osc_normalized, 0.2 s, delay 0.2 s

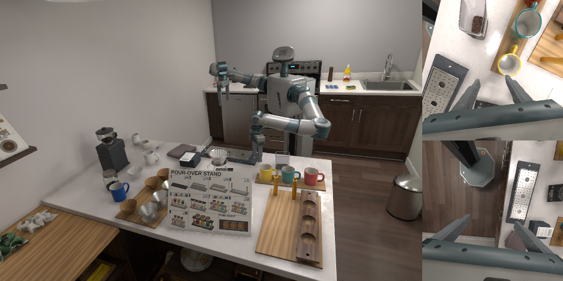R 511 -117 357, 0 0 -100, 75 67 0, 128. L 548 401 140, 0 -1 -100, 20 98 -1, 74. Base. Camera 1239 1510 923, -30 -84 -45, -92 38 -10

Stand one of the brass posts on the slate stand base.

[0.000, 0.000, 0.000, 0.000, 0.000, 0.000, -1.00, 0.024, 0.276, 0.074, -0.004, 0.005, 0.201, -0.01, 0.000, 0.000, 0.000]
